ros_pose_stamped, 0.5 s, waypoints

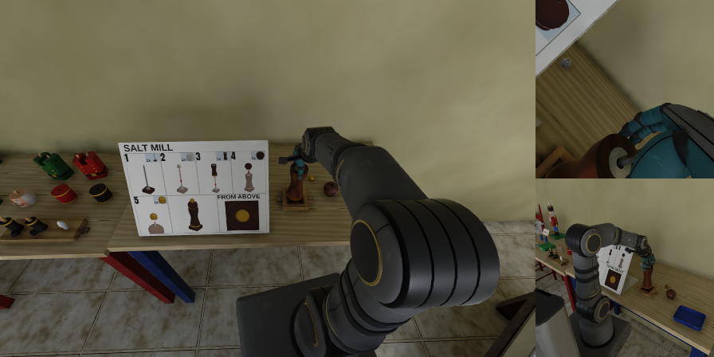R 463 -66 963, 0 0 -100, 98 -21 0, 50, tips 13 4 105, 20 66 105, 6 67 105. Base. Camera 16 140 1446, 65 -16 -74, -23 -97 0
pose: {position: {x: 0.4628, y: -0.0661, z: 0.9626}, orientation: {x: 0.778, y: 0.629, z: 0.002, w: 0.001}}
gripper: {position: 0.0501}
thumb: {thumb_x: 0.0128, thumb_y: 0.0041, thumb_z: 0.1046}
index: {index_x: 0.0200, index_y: 0.0664, index_z: 0.1053}
middle: {middle_x: 0.0056, middle_y: 0.0671, middle_z: 0.1053}
base: {forward: 0.0000, left: 0.0000, turn_left: 0.000}

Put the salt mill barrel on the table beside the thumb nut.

pose: {position: {x: 0.4697, y: -0.0694, z: 1.1787}, orientation: {x: 0.777, y: 0.630, z: 0.002, w: 0.000}}
gripper: {position: 0.0351}
thumb: {thumb_x: 0.0136, thumb_y: 0.0204, thumb_z: 0.1038}
index: {index_x: 0.0191, index_y: 0.0567, index_z: 0.1041}
middle: {middle_x: 0.0054, middle_y: 0.0595, middle_z: 0.1039}
